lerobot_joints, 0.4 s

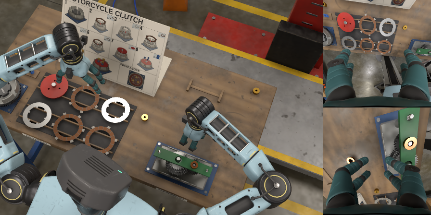R joints 89 53 -86 114 -89 93 79, 430 -187 103, -1 0 -100, -95 31 1, 34, tips 18 -26 131, 19 24 131, -19 25 130, -19 -24 131. L joints 127 47 -97 98 -62 106 -36, 433 200 308, 0 0 -100, 0 -100 0, 112, tips 19 66 131, 19 -66 131, -19 -66 131, -19 66 131. Torso joints 683. Base. Camera -135 -223 1466, 43 12 -90, 29 -96 1
{"right_j1.pos": 88.8, "right_j2.pos": 53.1, "right_j3.pos": -86.3, "right_j4.pos": 114.0, "right_j5.pos": -89.0, "right_j6.pos": 93.0, "right_j7.pos": 78.8, "right_grip.pos": 31, "right_thumb_x.pos": 18.5, "right_thumb_y.pos": -25.9, "right_thumb_z.pos": 130.7, "right_index_x.pos": 18.6, "right_index_y.pos": 24.4, "right_index_z.pos": 130.5, "right_middle_x.pos": -18.6, "right_middle_y.pos": 24.5, "right_middle_z.pos": 130.3, "right_ring_x.pos": -18.6, "right_ring_y.pos": -23.9, "right_ring_z.pos": 130.7, "left_j1.pos": 126.8, "left_j2.pos": 47.2, "left_j3.pos": -96.9, "left_j4.pos": 98.4, "left_j5.pos": -62.1, "left_j6.pos": 105.8, "left_j7.pos": -36.3, "left_grip.pos": 100, "left_thumb_x.pos": 18.6, "left_thumb_y.pos": 66.1, "left_thumb_z.pos": 131.0, "left_index_x.pos": 18.6, "left_index_y.pos": -66.1, "left_index_z.pos": 131.1, "left_middle_x.pos": -18.6, "left_middle_y.pos": -66.1, "left_middle_z.pos": 131.1, "left_ring_x.pos": -18.6, "left_ring_y.pos": 66.1, "left_ring_z.pos": 131.0, "t1.pos": 683.3, "forward.pos": 0.0, "left.pos": 0.0, "turn_left.pos": 0.0}

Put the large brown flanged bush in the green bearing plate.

{"right_j1.pos": 87.6, "right_j2.pos": 40.4, "right_j3.pos": -90.4, "right_j4.pos": 89.2, "right_j5.pos": -92.0, "right_j6.pos": 87.9, "right_j7.pos": 80.9, "right_grip.pos": 35, "right_thumb_x.pos": 18.5, "right_thumb_y.pos": -27.7, "right_thumb_z.pos": 130.6, "right_index_x.pos": 18.6, "right_index_y.pos": 27.8, "right_index_z.pos": 130.7, "right_middle_x.pos": -18.6, "right_middle_y.pos": 28.0, "right_middle_z.pos": 130.5, "right_ring_x.pos": -18.6, "right_ring_y.pos": -27.5, "right_ring_z.pos": 130.8, "left_j1.pos": 127.0, "left_j2.pos": 47.1, "left_j3.pos": -96.8, "left_j4.pos": 98.1, "left_j5.pos": -61.9, "left_j6.pos": 106.1, "left_j7.pos": -36.3, "left_grip.pos": 100, "left_thumb_x.pos": 18.6, "left_thumb_y.pos": 66.1, "left_thumb_z.pos": 131.0, "left_index_x.pos": 18.6, "left_index_y.pos": -66.1, "left_index_z.pos": 131.1, "left_middle_x.pos": -18.6, "left_middle_y.pos": -66.1, "left_middle_z.pos": 131.1, "left_ring_x.pos": -18.6, "left_ring_y.pos": 66.1, "left_ring_z.pos": 131.0, "t1.pos": 680.8, "forward.pos": 0.1, "left.pos": 0.0, "turn_left.pos": 0.0}
